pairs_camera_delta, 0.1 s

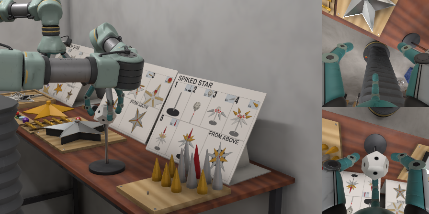R -173 17 1640, 0 97 24, -30 -23 93, 82, tips 0 -49 147, 42 24 147, -42 24 147. L -368 -97 1771, 0 97 25, 100 0 0, 113, tips 0 65 146, 56 -32 147, -56 -32 147. Base. Camera 595, 0 -97 -25

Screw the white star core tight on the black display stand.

R: position x=-1 y=+1 z=-1 rotation rx=+0.5 ry=-28.9 rz=-7.3 grip=+1 thumb thumb_x=+0 thumb_y=-1 thumb_z=+0 index index_x=+1 index_y=+0 index_z=+0 middle middle_x=+0 middle_y=+0 middle_z=+0 | L: grip=+1 thumb thumb_x=+0 thumb_y=+0 thumb_z=+0 index index_x=+0 index_y=+0 index_z=+0 middle middle_x=+0 middle_y=+0 middle_z=+0 | base forward=+0 left=+0 turn_left=+0.0
